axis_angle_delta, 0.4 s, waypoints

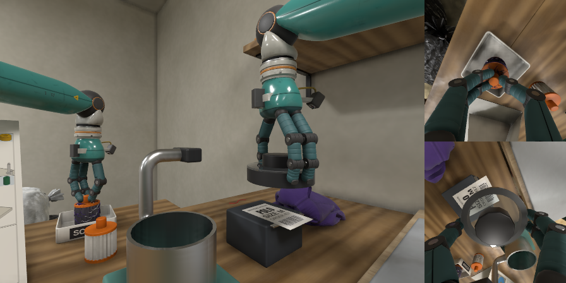R 548 17 1039, 1 -1 -100, -88 -48 -1, 101, tips 0 -61 146, 12 58 146, -12 57 146. L 576 481 944, 0 0 -100, -9 -100 0, 7, tips 0 13 145, 12 -10 146, -12 -12 146. Base. Head 17 0. Camera 193 27 1084, 95 30 0, 30 -95 0

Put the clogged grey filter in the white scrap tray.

right position: 0.0 0.0 0.1; gripper: 8.6; thumb: 0.0 2.7 0.1; index: 0.0 -2.4 0.0; middle: 0.0 -2.3 0.0
left position: 0.0 0.0 -0.7; rotation: 0.11 -0.99 0.03 0.1; gripper: 0.0; thumb: 0.0 -0.8 -0.3; index: 0.0 0.7 -0.3; middle: 0.0 0.6 -0.2
base: 0.0 0.0 0.0
head: 0.0 -0.1
